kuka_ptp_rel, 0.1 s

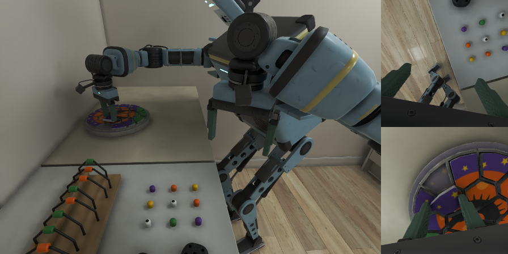R joints 122 24 -85 67 88 -95 16, 635 -172 67, -2 0 -100, 46 -89 -1, 48. L joints 122 73 -59 121 -73 116 -90, 392 363 201, 0 0 -100, 61 -79 0, 110. Torso joints 323. Base. Camera 636 670 439, -35 -81 -48, -92 39 1

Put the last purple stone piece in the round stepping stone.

R: PTP_REL {A1 -0.07, A2 -1.85, A3 -0.06, A4 -2.85, A5 -0.31, A6 0.16, A7 -1.98}
R: GRIP(37.9)
L: PTP_REL {A1 0.02, A2 -0.04, A3 0.00, A4 0.02, A5 0.02, A6 0.02, A7 0.06}
